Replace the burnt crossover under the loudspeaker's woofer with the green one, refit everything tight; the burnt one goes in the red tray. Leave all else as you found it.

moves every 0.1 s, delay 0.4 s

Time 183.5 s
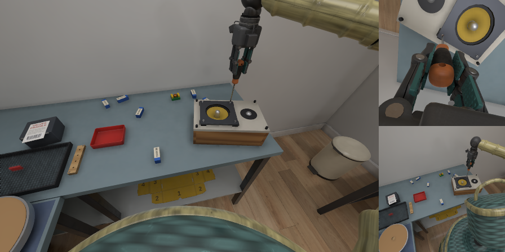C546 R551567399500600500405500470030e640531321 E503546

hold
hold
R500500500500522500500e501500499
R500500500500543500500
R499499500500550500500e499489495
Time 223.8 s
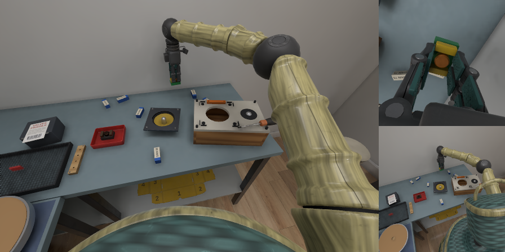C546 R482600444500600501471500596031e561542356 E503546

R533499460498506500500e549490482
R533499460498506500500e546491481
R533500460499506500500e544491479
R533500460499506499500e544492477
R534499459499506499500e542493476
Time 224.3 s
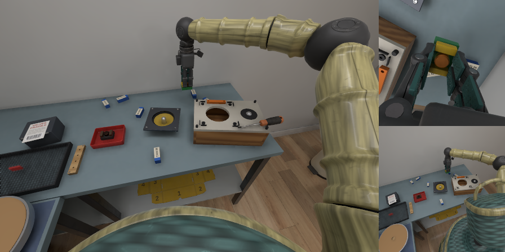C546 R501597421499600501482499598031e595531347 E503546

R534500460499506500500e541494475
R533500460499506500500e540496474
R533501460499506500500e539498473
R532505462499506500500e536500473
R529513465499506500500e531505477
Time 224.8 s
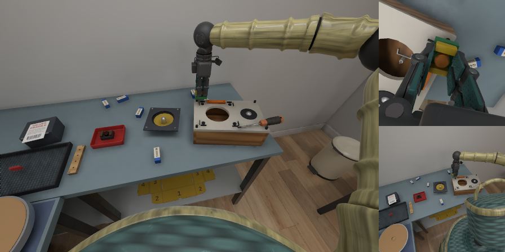C546 R517597402500600501492499600031e614527337 E503546

R518529478e520512489
R507543491e508518502
R501548498e501518508
R500543499e499518509
R500531499e499514507
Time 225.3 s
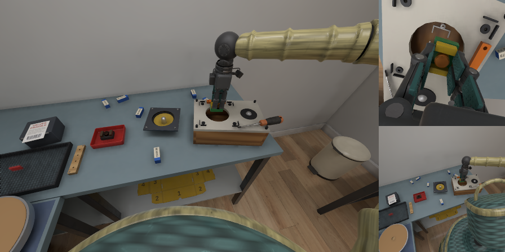C546 R533601383500600501503499600031e635526323 E503546

R500521499e500510504
R500510499
hold
hold
hold
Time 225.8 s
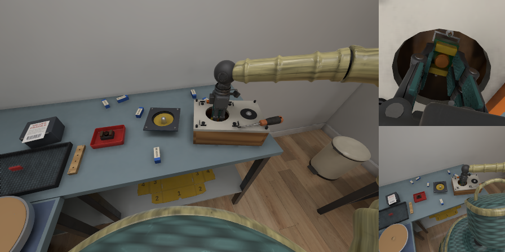C546 R534623382500600500503500600031e637535325 E503546

R499500500
R498501500
R498504500
R499507500
R500508499
R500508499
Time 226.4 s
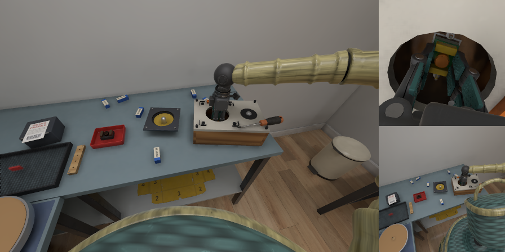C546 R534624382500600500503500600031e637537326 E503546

hold
R500504500
hold
hold
R500505500500500500510
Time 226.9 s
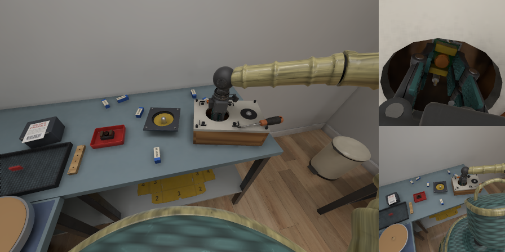C546 R534627382500600500503500600031e636537327 E503546

hold
R500504500
hold
R499492499
R499482500e502493496
R500470500e502490494
R500461500e502485492
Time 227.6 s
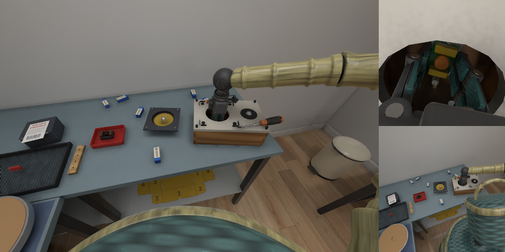C546 R534629382500600500503500600041e636538327 E503546

R500456501500500500491e500482492
R499455503e499482492
R500466513e495488498
R500483530e488496508
R500496542e483502515
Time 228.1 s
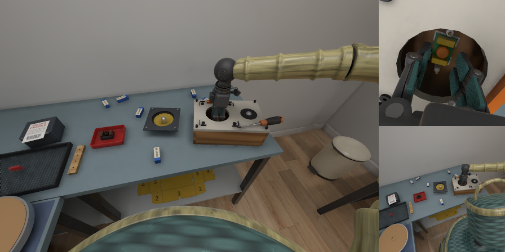C546 R534615382500600501503499600041e637531323 E503546

R500501545e481505518
R500501535e485505514
R500500517
hold
hold
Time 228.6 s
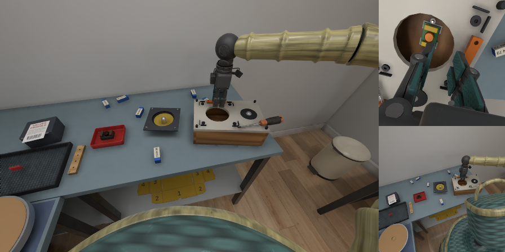C546 R534603395500600500503500600032e631529327 E503546

hold
hold
hold
R499500500
hold
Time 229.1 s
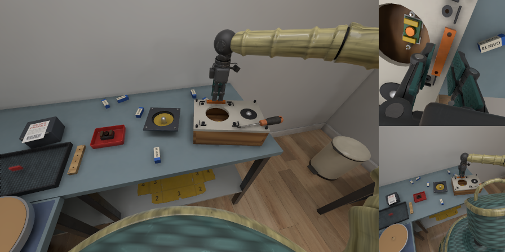C546 R534603402500600500503500600032e629530329 E503546

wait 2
R499509499
R499517499
R499517499
R499512500
hold
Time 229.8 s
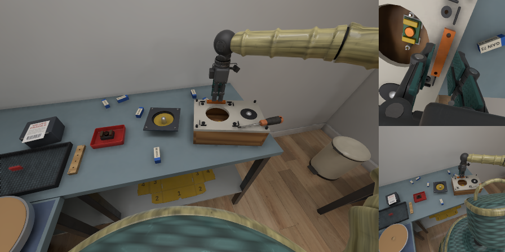C546 R534603402500600501503499600032e629530329 E503546

R499501500
R499501500500500500467
hold
hold
R500501499
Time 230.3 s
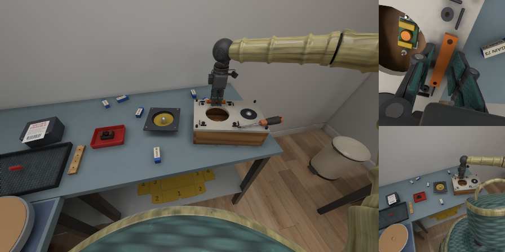C546 R534609402500600500503500600032e628532330 E503546

hold
hold
R500495500e501502500
R500484500e501497498
R500480500e500493497
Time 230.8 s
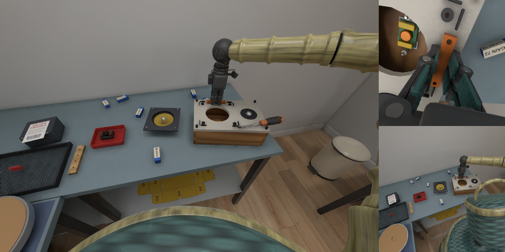C546 R534610402500600501503499600017e628532330 E503546

hold
R499498500
hold
hold
R499499479
R498500459e516496486
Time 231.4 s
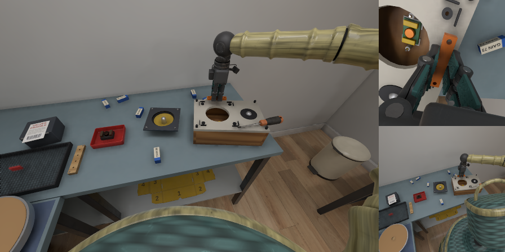C546 R534604402500600501503499600017e629530330 E503546

R499503452e517497485
R499509458e514500488
R498523475e507507497
R499534491e502514505
R500537499e499516508
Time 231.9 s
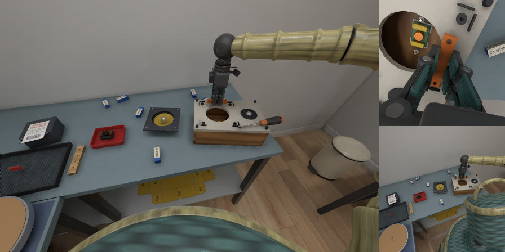C546 R533604391500600501503499600017e634529325 E503546

R500532500e499514507
R499522499e499510505
R499512500
R500509500
R500508500
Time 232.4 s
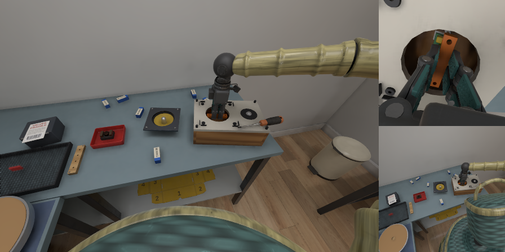C546 R533619382500600500503500600017e636535326 E503546

R500505500
hold
hold
R500507500
R500510500
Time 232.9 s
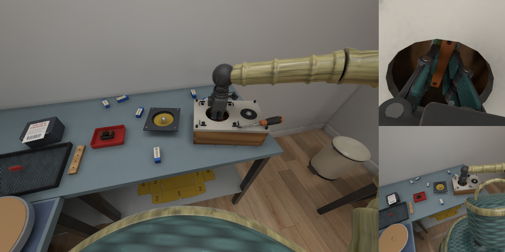C546 R533625382500600501503499600017e635536327 E503546

R500513500
R500515500
R500516500
R500515500
R500511500
R500507500e501506501
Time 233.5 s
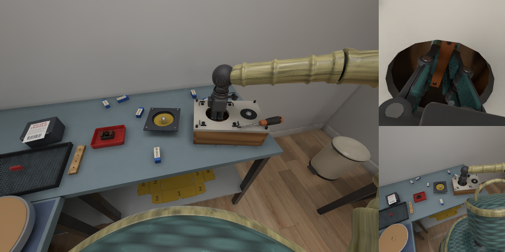C546 R533625382500600501503499600017e635536328 E503546

R500502500e500504501
R500498500e501501500
R500497500
hold
hold
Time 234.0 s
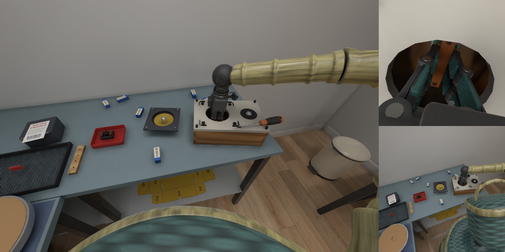C546 R533625382500600501503499600017e635536327 E503546

R499497500499501500516
hold
hold
R500500500500500500500
R500491500
R500475500
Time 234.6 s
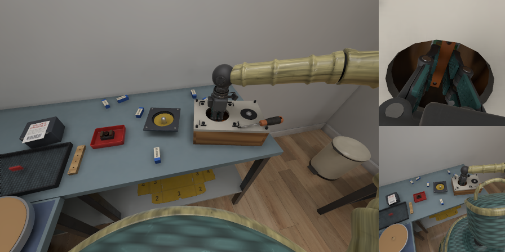C546 R533625382500600500503500600022e636537327 E503546

R499459500e502484491
R499450500e501482490
R495455501500503500505e496481494
R487468501500508500500e489482500
R480483501499513499500e483486507
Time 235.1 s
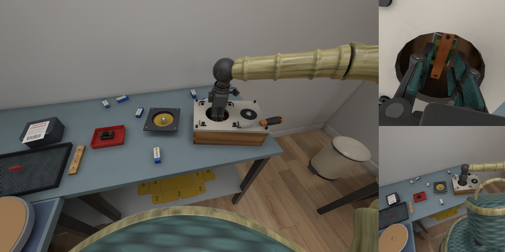C546 R533617382500600500503500600033e636534325 E503546

R475493502499517500500
R473498503500519500500
R473500502500519500500
R473500502500518500500e477493512
R473500502500519500500e477493511
